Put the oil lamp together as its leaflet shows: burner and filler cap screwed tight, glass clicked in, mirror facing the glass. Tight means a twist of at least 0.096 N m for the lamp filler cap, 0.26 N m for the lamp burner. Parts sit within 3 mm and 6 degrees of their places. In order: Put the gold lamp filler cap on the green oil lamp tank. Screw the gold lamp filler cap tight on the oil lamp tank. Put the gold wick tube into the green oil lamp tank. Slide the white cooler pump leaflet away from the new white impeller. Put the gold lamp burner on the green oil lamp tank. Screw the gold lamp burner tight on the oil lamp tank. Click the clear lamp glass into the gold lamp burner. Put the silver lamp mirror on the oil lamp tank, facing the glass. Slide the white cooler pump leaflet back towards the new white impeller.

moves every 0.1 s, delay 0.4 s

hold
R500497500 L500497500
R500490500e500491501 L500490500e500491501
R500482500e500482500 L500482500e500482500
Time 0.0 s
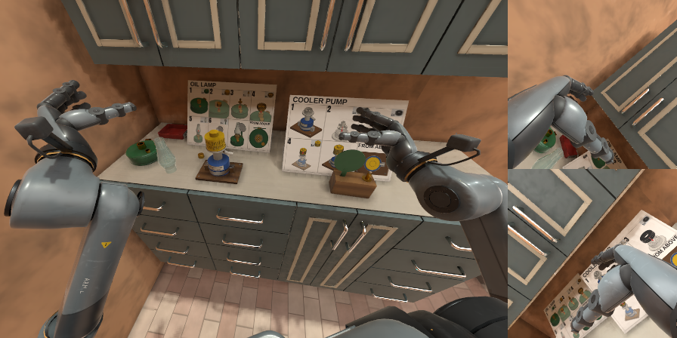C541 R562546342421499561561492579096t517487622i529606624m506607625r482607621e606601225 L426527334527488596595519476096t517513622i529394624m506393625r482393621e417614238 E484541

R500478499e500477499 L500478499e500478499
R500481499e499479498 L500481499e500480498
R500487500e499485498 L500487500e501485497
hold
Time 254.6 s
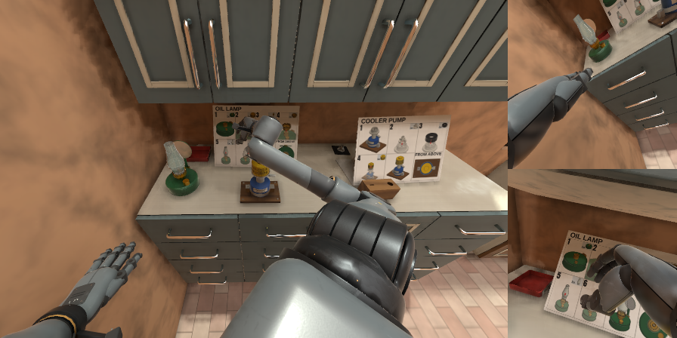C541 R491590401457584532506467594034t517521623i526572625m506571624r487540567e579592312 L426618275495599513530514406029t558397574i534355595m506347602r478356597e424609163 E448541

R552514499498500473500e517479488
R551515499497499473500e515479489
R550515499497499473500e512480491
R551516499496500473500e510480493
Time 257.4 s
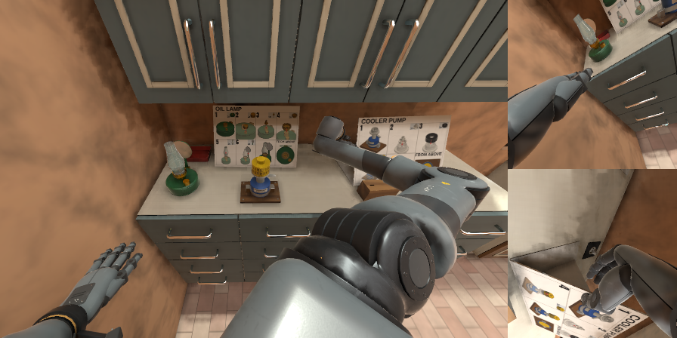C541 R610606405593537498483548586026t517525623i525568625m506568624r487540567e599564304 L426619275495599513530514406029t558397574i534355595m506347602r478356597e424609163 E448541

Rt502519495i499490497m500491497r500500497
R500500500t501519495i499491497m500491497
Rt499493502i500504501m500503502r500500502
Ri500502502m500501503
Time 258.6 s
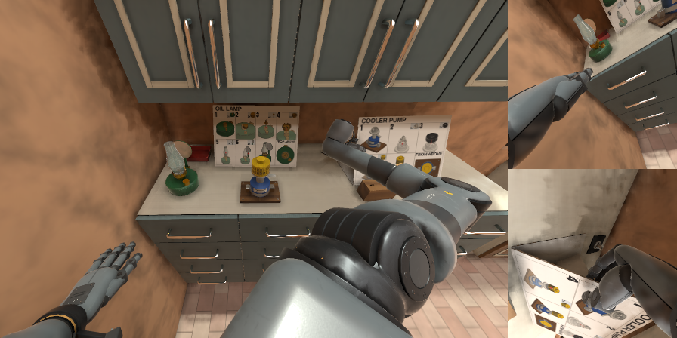C541 R619609405593537498483548586016t517527623i525560624m506559625r487540567e599568301 L426618275494599513530514406029t558397574i534355595m506347602r478356597e424609163 E448541

Rt500503500i500500499m500498499
Rt500507499i500499499m500495499r500500499
R500499500t501510498i500498498m500494498r500500497
Rt501509498i500497499m500495498
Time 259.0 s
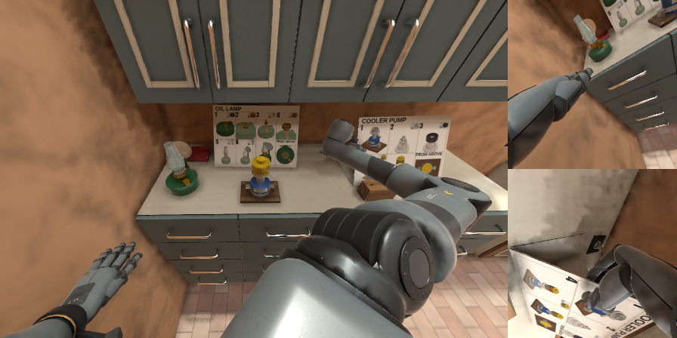C541 R619609405593537498483548586011t517527623i524555625m506554625r487540567e599568301 L426618275494599513530514406029t558397574i534355595m506347602r478356597e424609163 E448541

Rt501507498i500496499m500495498r500500497
Rr500500497
Rr500500497
Ri500497500m500495498r500500497
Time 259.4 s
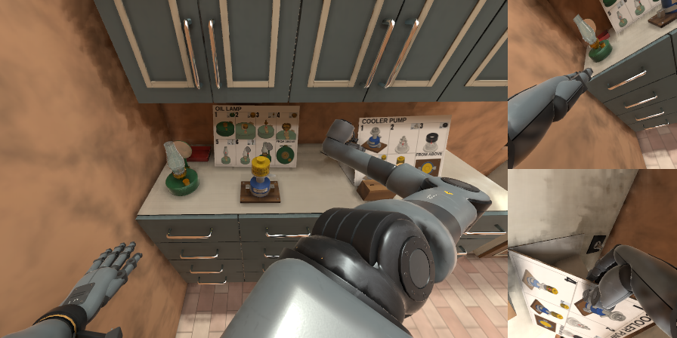C541 R619609405593537498483548586003t517533623i524553624m506551624r487540566e599568301 L426618275494599513530514406029t558397574i534355595m506347602r478356597e424609163 E448541

Rt500506499r500500497
Ri500497499m500495498
Rt500507499i500497499m500494498r500501497
Rt500508498i500497499
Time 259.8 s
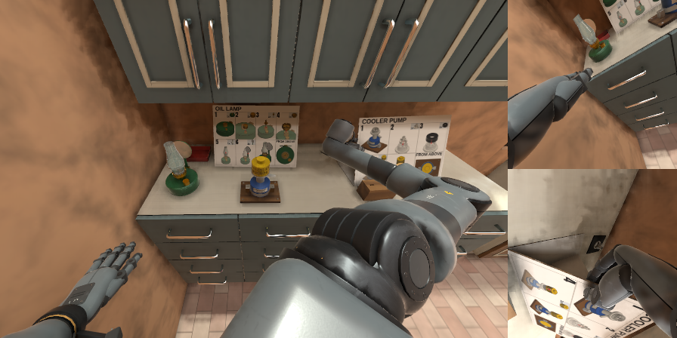C541 R619608405593537498483548586000t517535622i524551623m506550624r487540561e599568301 L426618275494599513530514406029t558397574i534355595m506347602r478356597e424609163 E448541

hold
Ri500496499m500493497r500501499
hold
hold
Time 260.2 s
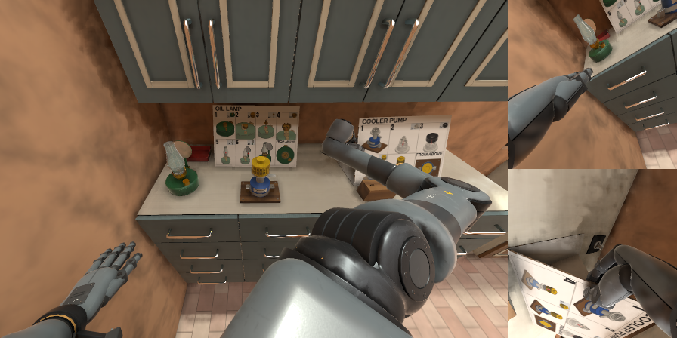C541 R619608405593537498483548586000t517535623i524551624m506550624r487541558e599568301 L426618275494599513530514406029t558397574i534355595m506347602r478356597e424609163 E448541

R490500500
R480500500
R473500501
R473500500
R472499500
R474500499
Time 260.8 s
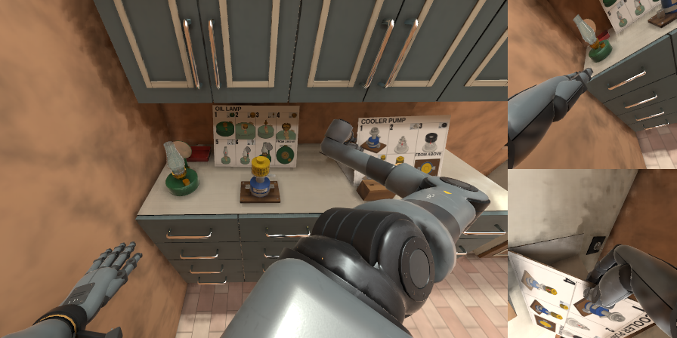C541 R616609405593537498483548586000t517534623i524550624m506549625r487542557e599568301 L426618275494599513530514406029t558397574i534355595m506347602r478356597e424609163 E448541

R473500499
R474500498
R473499498
R474500498
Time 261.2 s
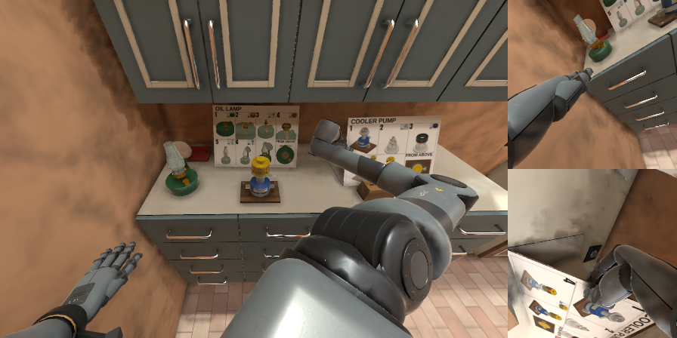C541 R605608405593537498482548586000t517534623i524550624m506549625r487542557e597569304 L426618275494599513530514406029t558397574i534355595m506347602r478356597e424609163 E448541

R473500499
R474500498
R474500498
R474500499e493497511
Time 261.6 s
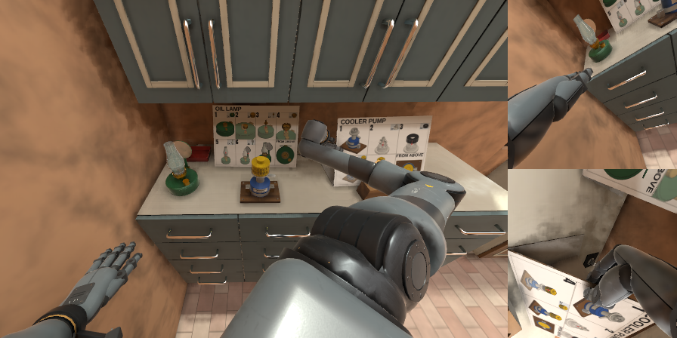C541 R594609404593537498482548586000t517534623i524550624m506549625r487542557e595570307 L426618275494599513530514406029t558397574i534355595m506347602r478356597e424609163 E448541

R477500499
R481500499
R489500499
hold
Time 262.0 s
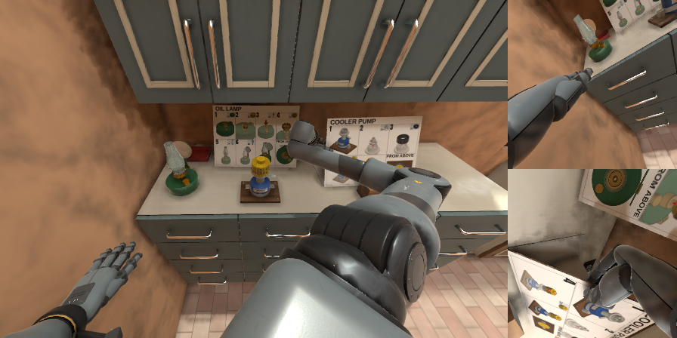C541 R582609404593537498483548586000t517534623i524550624m506549625r487542557e592571311 L426618275494599513530514406029t558397574i534355595m506347602r478356597e424609163 E448541

hold
Rt502509498r500501500
Rt501507498i500498499m500496498
Rt500502499i500499499m500498499r500500499
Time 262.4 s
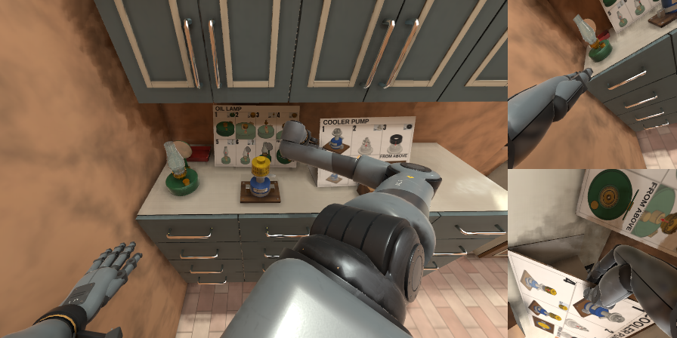C541 R576609403593537498483548586000t517534623i524550624m506549625r487542557e590570315 L426618275494599513530514406029t558397574i534355595m506347602r478356597e424609163 E448541

Rt500499500i500501500m500501500r500499500
R500500500t500499500i500501500m500501500
Rt500498500i500502500m500502500
Rt500498500i500503500m500503500
Rt500494500i501508501m500507500r500500502
Rt500489500i501515501m500517500r500499505
Rt500485500i502517500m500518499r500499507
Rt500483500i502519500m500520499r500498506
Rt500483500i502519500m500519500r500499505
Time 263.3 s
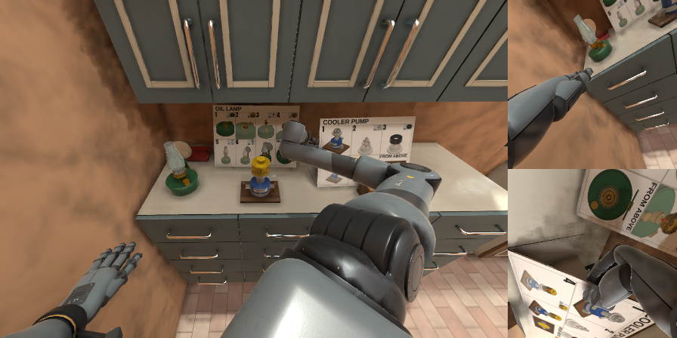C541 R576609403593537498483548586005t517531623i524553624m506552625r487542557e590570315 L426618275494599513530514406029t558397574i534355595m506347602r478356597e424609163 E448541

Rt500490500
Rt500496500r500500502
Rt500501500m500502500
Rt500503500
